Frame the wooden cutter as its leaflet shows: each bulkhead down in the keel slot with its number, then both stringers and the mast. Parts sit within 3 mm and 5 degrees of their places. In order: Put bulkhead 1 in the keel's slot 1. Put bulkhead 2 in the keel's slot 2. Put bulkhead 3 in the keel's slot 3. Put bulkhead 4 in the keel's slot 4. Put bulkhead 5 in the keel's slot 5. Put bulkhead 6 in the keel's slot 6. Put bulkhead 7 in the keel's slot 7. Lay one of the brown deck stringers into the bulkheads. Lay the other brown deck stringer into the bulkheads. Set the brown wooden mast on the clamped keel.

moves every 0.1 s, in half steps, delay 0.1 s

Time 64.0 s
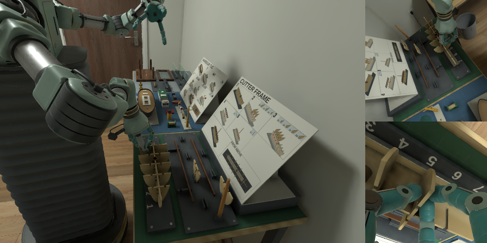C531 R472620402528596506477500597008t500486645i509506644m491506644e457545331 L471525485508550414400503492142t500582647i571459647m429459647e411534557

Ri503501502m496502502
Rt500499501i504501502
Rm497501501
Ri503501501
Rt500499500m498500500
hold
R497494501
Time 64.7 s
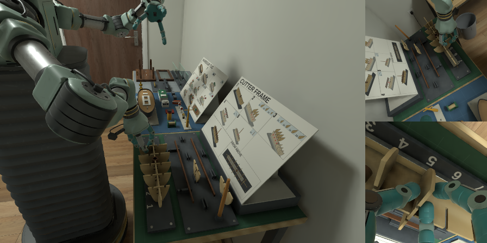C531 R471620402528596506477500597016t500483646i514508647m486508646e456545331 L471525485508550414400503492142t500582647i571459647m429459647e411534557

R497480501
R500462500
R511440496500508500500
R527430489500520500500t500497500i503502500m497502500
R561440473500542500500
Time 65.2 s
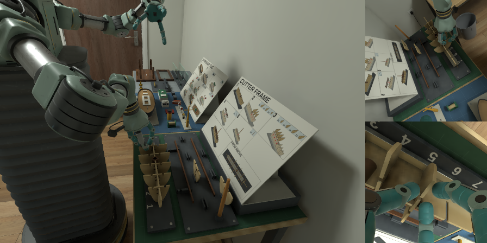C531 R472616402528596506478500597017t500483646i514508647m486508646e457543330 L471525485508550414400503492142t500582647i571459647m429459647e411534557

R590460458500560500500
R615480448500576500500
R628492443500584500500
R634496441500588500500
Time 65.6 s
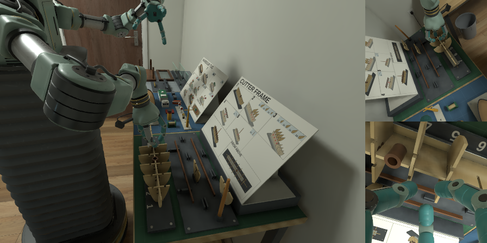C531 R483608397528596499504500600023t500480646i517510647m483510646e458537329 L471525485508550414400503492142t500582647i571459647m429459647e411534557

R634496441500588500500
R634496441500588500500
R634494441501588498500
R634496441501588498500
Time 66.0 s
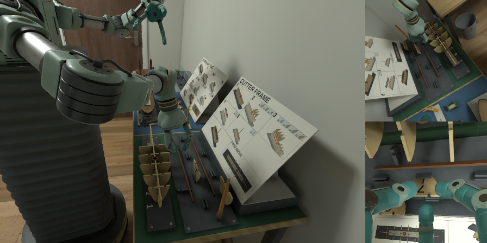C531 R505608387524596486549501587024t500480646i517510647m483510646e461536333 L471525485508550414400503492142t500582647i571459647m429459647e411534557

R632500440501588498500
R624512443500582500500
R615526448498576499500
R601538454498566499500
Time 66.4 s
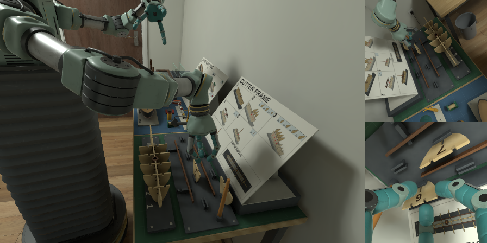C531 R525609378515596477583500556024t500480646i517510647m483510646e468536342 L471525485508550414400503492142t500582647i571459647m429459647e411534557

R581544463499556497500
R557538472499540497500
R532524484499524497500
hold
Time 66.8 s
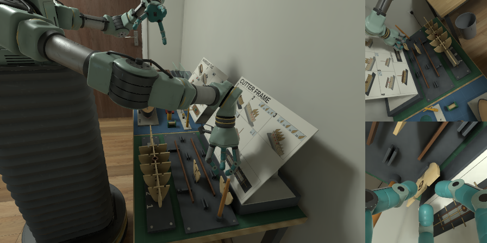C531 R540615371506596474597501525024t500480646i517510647m483510646e474540357 L471525485508550414400503492142t500582647i571459647m429459647e411534557

hold
hold
hold
hold
